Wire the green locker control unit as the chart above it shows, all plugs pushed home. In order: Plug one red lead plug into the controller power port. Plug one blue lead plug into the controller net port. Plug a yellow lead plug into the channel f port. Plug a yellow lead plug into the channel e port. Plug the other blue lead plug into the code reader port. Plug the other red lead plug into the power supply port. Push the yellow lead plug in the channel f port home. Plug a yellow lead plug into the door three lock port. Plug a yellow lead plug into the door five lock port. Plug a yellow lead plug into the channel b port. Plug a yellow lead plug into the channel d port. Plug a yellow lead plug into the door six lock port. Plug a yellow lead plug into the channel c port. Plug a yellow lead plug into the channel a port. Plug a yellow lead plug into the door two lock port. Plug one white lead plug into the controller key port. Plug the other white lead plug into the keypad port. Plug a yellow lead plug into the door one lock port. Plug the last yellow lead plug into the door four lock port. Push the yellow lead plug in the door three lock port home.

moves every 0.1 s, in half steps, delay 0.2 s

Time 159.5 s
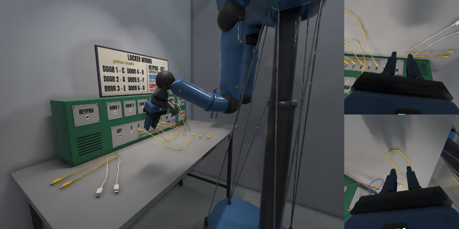C510 R583566576477592469580500441029e620519517 L471544419466588532431500427029e560519424

B497554500
B497555500
B496554501
B496551501
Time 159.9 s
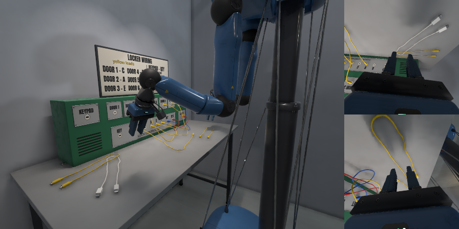C510 R571566556477592469580500441029e608519496 L459544399466588532431500427029e548519404

B497548500
B498544500
B498539500
B498533500
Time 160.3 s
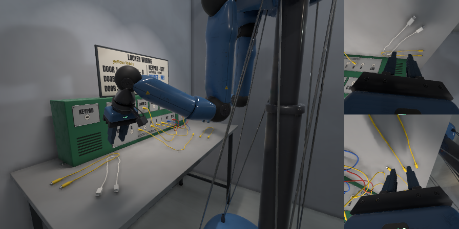C510 R560566539477592469581500441029e599519482 L448545381466588532431500427029e539519389

B498527501
R501500501 B498520501
B499513500
hold
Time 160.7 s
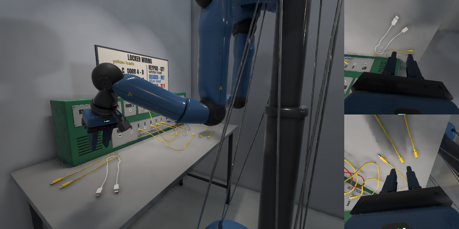C510 R552566526477592469581500441029e591519469 L440545368466588532431500427029e531519376

hold
hold
hold
hold
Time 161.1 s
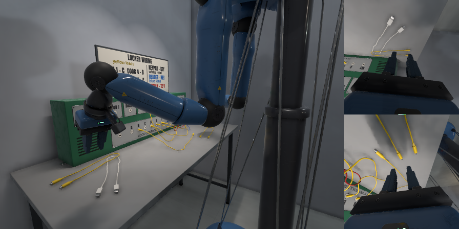C510 R550566523477592469581500441029e589519466 L439544365466588532431500427029e530519373

hold
hold
hold
hold
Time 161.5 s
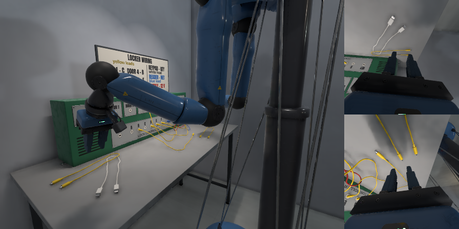C510 R550566523477592469581500441029e589519466 L439544365466588532431500427029e530519373

R496522499
R491542495
R492544491
R494536492
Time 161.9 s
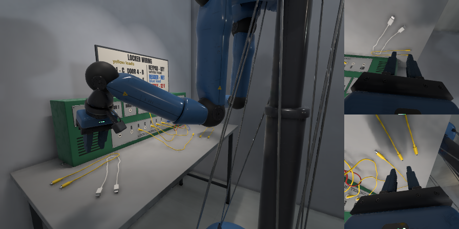C510 R550568523477592469581500441029e589519466 L439544366466588532431500427029e530519373

R497522495
R499508499
hold
hold
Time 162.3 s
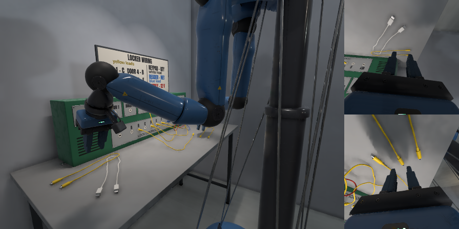C510 R548576522477592469581500441029e590519465 L439544365466588532431500427029e530519373

hold
R500516500499500501500
R499532501
R499540501
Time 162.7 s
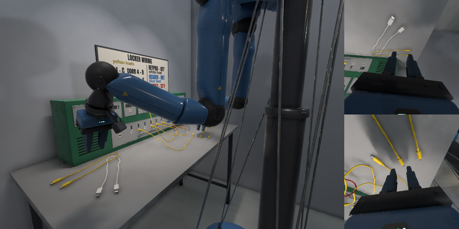C510 R548576522477592469581500441029e590519465 L439544365466588532431500427029e530519373

R499540501
R500532500
R500522500
R501510499
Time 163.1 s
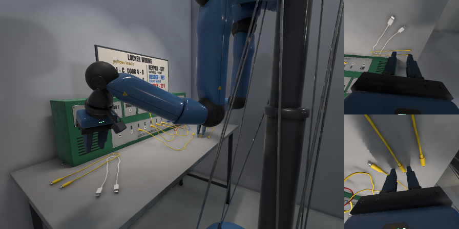C510 R548584522477592468581500441029e589519466 L439544365466588532431500427029e530519373

hold
R500500500
R500500500500500500471
hold
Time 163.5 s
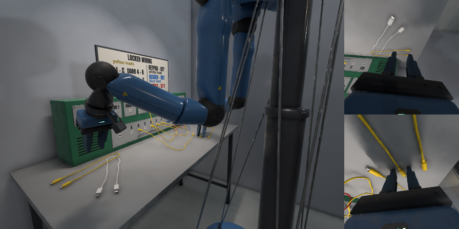C510 R548587522477592468581500441029e589519467 L439544365466588532431500427029e530519373

hold
hold
hold
hold
hold
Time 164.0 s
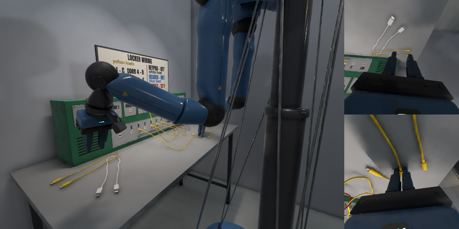C510 R548587522477592468581500441010e589519467 L439544365466588532431500427029e530519373

hold
R493472496
R483440493
R468420479501510499500
R451414465501522499500
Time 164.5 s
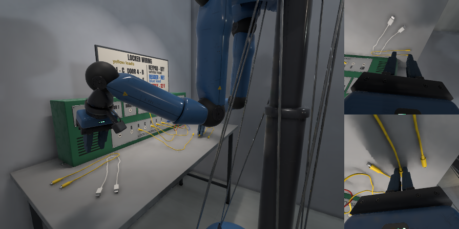C510 R547583521477592468581500441010e589519466 L439544366466588532431500427029e530519373

R439430454501536499500
R433454452500548500500
R430470452499552499500
R430480452499552499500
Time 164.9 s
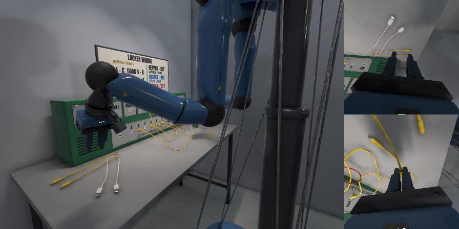C510 R534566512471593477563500422010e593519458 L439544365466588532431500427029e530519373

R430488452500550500500
R428492452499548501500
R421494454496548504500
R411494459493548507500
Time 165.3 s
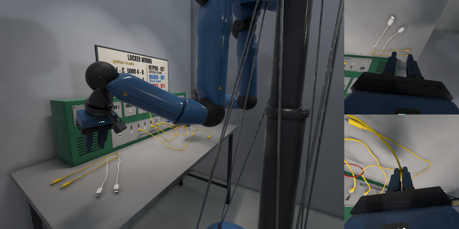C510 R518563502466593489529500404010e598518456 L439544366466588532431500427029e530519373

R392494477485548511500
R375490499475548513500
R368486522467546513500
R375484539461544514500
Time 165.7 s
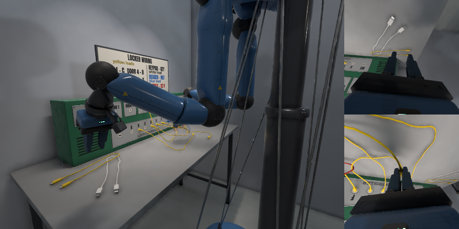C510 R496561496457590493493489401010e590519462 L439544365466588532431500427029e530519373

R395490540456546514500
R416502532453548514500
R428518530457544513500
R438530531465536509500
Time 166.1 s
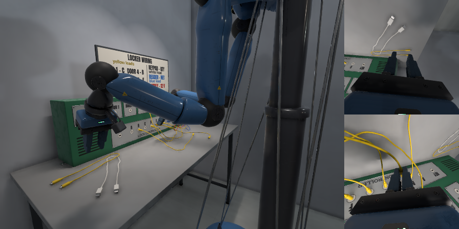C510 R472560504445581482464457417010e573516473 L439545366466588532431500427029e530519373

R451532528479522506500
R463526526
R480514517
R493504507
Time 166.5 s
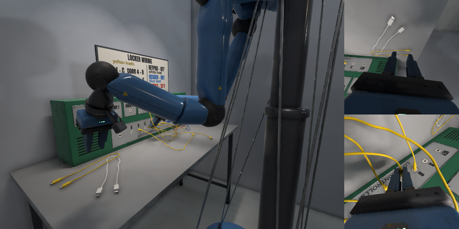C510 R461566509438576479453443433010e566514478 L439544365466588532431500427029e530519373

R499500501
hold
R501500499
hold
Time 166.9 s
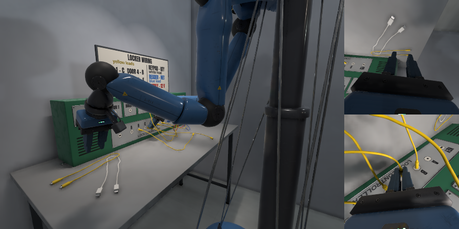C510 R459567511438575479453443433010e563512480 L439544365466588532431500427029e530519373

hold
hold
hold
hold
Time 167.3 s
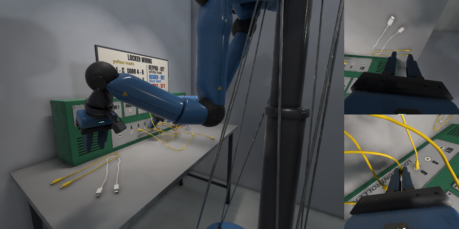C510 R459567511438576479453443433010e563512480 L439544366466588532431500427029e530519373

hold
hold
hold
hold
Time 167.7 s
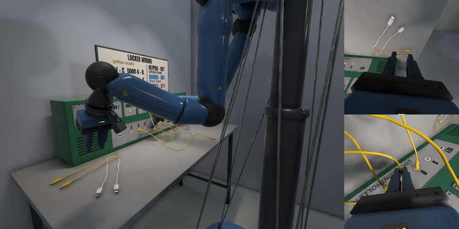C510 R460567511438575479453443433010e563512480 L439544365466588532431500427029e530519373

hold
hold
hold
hold
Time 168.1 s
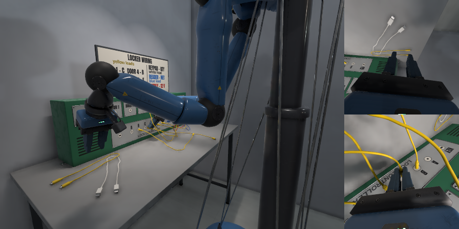C510 R459567511438576479453443433010e563512480 L439544365466588532431500427029e530519373

hold
hold
hold
hold
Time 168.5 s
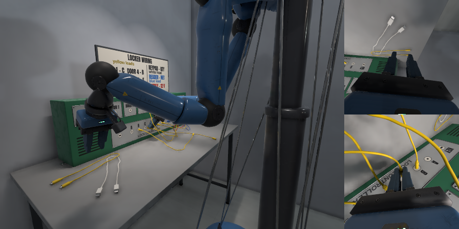C510 R460567511438575479453443433010e563512480 L439544365466588532431500427029e530519373

hold
hold
R496500499502502504500
R493502499503504505500
R493502502
